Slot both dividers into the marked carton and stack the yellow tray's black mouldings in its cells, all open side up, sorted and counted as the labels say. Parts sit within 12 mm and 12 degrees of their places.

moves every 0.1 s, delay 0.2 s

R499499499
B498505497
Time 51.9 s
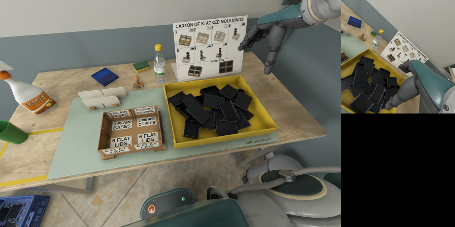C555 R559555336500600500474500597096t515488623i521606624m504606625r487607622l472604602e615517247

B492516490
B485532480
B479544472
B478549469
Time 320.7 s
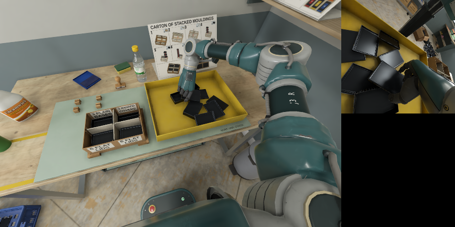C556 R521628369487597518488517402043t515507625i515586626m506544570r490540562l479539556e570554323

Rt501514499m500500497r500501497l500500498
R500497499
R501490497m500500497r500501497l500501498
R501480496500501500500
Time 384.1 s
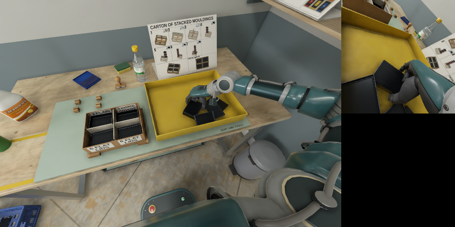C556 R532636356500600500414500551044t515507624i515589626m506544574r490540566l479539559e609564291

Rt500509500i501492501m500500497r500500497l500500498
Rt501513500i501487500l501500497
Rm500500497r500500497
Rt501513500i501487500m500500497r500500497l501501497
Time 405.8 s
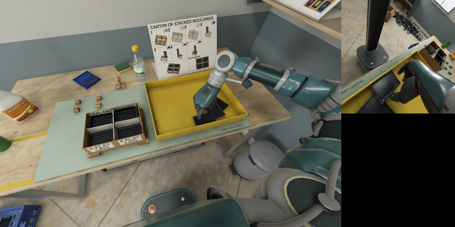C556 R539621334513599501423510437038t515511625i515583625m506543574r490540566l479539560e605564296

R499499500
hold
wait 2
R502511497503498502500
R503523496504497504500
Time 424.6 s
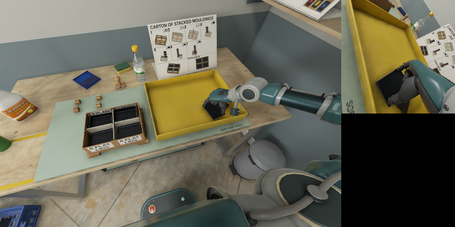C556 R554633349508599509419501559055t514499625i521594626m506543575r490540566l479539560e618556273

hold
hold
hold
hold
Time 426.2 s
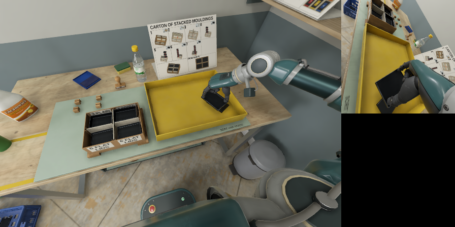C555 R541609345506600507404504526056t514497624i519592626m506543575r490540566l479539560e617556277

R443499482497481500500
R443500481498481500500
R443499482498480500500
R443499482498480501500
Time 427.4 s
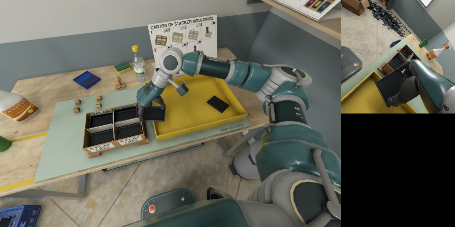C556 R476610325502600502414503450056t514497624i519592626m506543575r490540566l479539560e572568321

R451507483499482501500
R460513485499484501500
R476510491499490501500
hold
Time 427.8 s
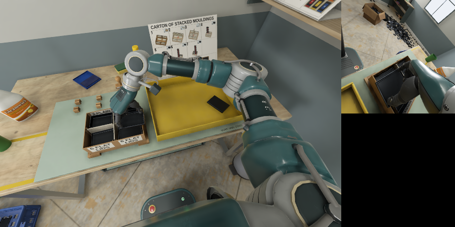C556 R456613319500600500430500428056t514497624i519592626m506543575r490540566l479539560e550570327

hold
hold
hold
R500505493500502500500
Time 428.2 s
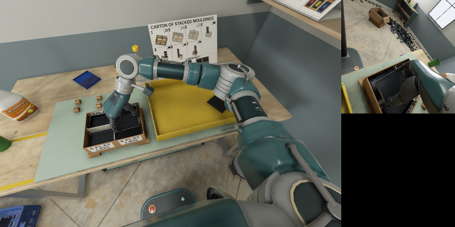C556 R455613319500600500431500427056t514497624i519592626m506543575r490540566l479539560e547571327

R502509488500504500500
R502508489500504500500
hold
hold
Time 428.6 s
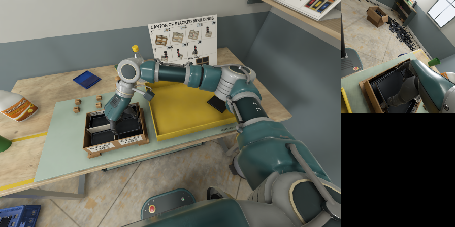C556 R455616316500600500428500430056t514497624i519592626m506543575r490540566l479539560e550572327

hold
R499501498
R499503498
R499507498
R499511499
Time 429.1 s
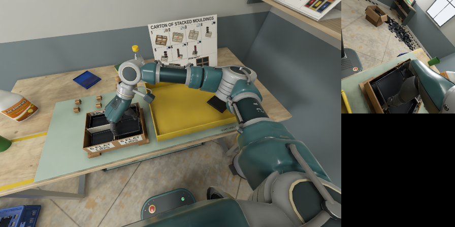C556 R455616315500600500428500430056t514497624i519592626m506543575r490540566l479539560e549573327

R499516499
R499519499
R499517499
R499511499
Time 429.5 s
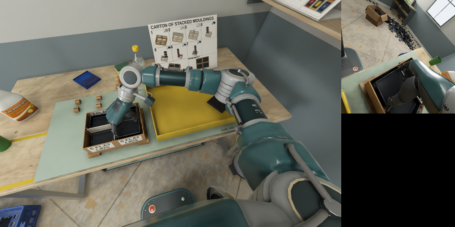C556 R455621315500600500428500430056t514497624i519592626m506543575r490540566l479539560e549576326

hold
R500502499
hold
hold
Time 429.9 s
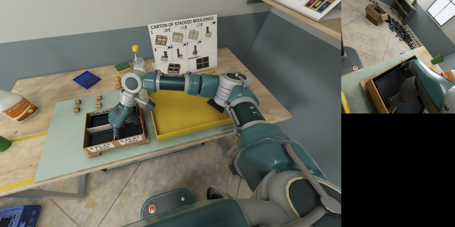C556 R455625316500600500428500430056t514497624i519592626m506543575r490540566l479539560e549577325

Rt500502500i496499499
R500500499t500508500i496494499
Rt501512500i497490499
Rt500511500i499495500
Rt500504500i500495500
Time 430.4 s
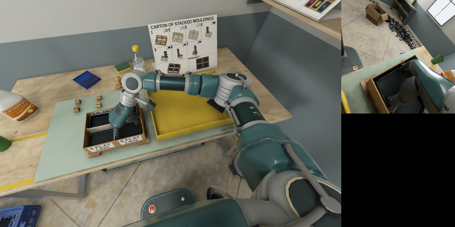C556 R455625316500600500428500430047t515503625i515587625m506543575r490540566l479539560e549577325

Rt500504500
Ri500495500m500500499r500500499
Rt501511499i501489499m500500497r500500497l500501498
Rt501518498i501481498l500500497
Ri501486498m500500497r500500497l501500497
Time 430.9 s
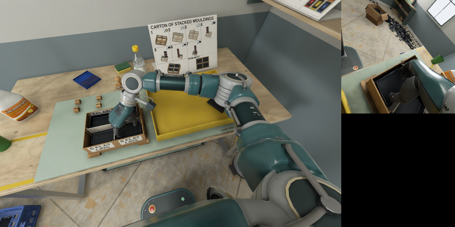C556 R455625315500600500428500430035t515512624i515580625m506543574r490540565l479539559e549577325

R499498499t500506500i500497500m500500497r500500497l501500498
R499491499t499488502i499514502m500500502r500500502l500500502e500493502
R499482499t499486502i499516502m500500502r500500502e500488503
R501469499m500500504
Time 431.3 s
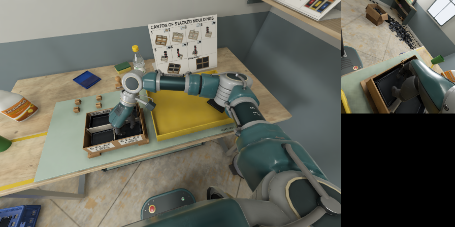C556 R455625316500600500428500430016t516525623i516568624m506543570r490540562l479539556e549576326

R503461500i500504500r500500502l500500502
R502470500
R501487500
hold
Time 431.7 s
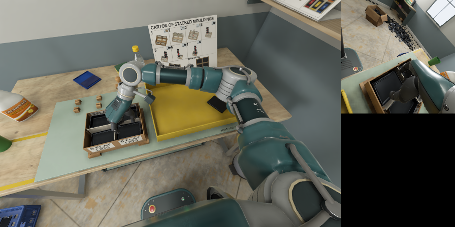C556 R456613316500600500428500430036t515512625i515582626m506543574r490540565l479539559e550570327

hold
hold
R520498509t500494500i500505500
R540497519t500489500i500511500
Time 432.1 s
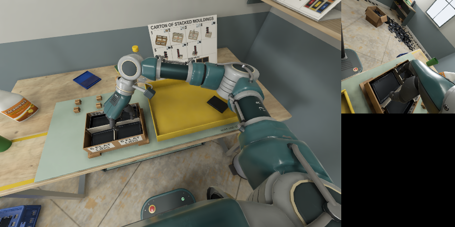C556 R456611316500600500428500430036t515512625i515582626m506543574r490540566l479539560e550570327

R554497526t500484500i500516500e548495490
R554499525
R552499526
R551500526500500499500
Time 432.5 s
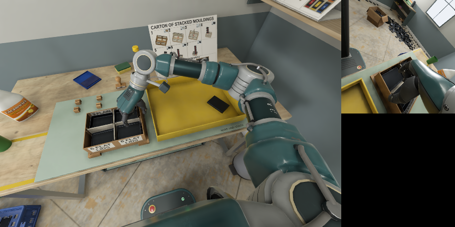C556 R472610324499600500428499430056t514499625i515596626m506543574r490540566l479539560e566569323

R552500525
R553500525500501499500e531494485
R553500525e529491485
R552499526
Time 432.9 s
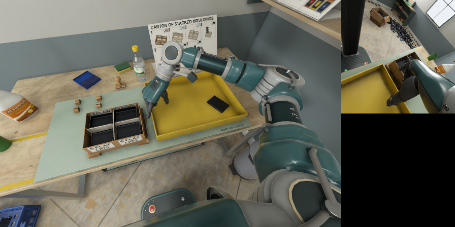C556 R493610334499600500428499431062t514495625i515599626m506543574r490540566l479539560e581568317

R552500525
R552500525500500499500
R552499525
R552499525
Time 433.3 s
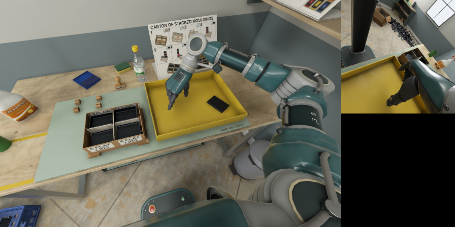C556 R517610346499600500427499431062t514495625i515599626m506543574r490540566l479539560e590566311

R552500525e508494495
R552500525
R552499525
R550502523
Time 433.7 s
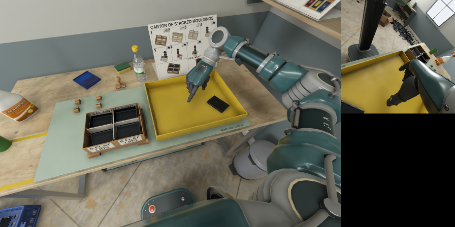C556 R535610355499600500427499431062t514495625i515599626m506543574r490540566l479539560e594564308

R543511520500501498500
R533522516
R519533509500500499500
R507537502e494509503
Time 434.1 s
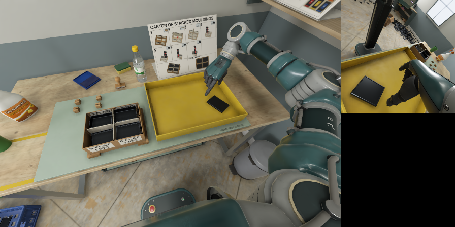C556 R555613365500600500427500432062t514495625i515599626m506543574r490540566l479539560e593565309

R500526498e496507502
R499510498
hold
R499499499
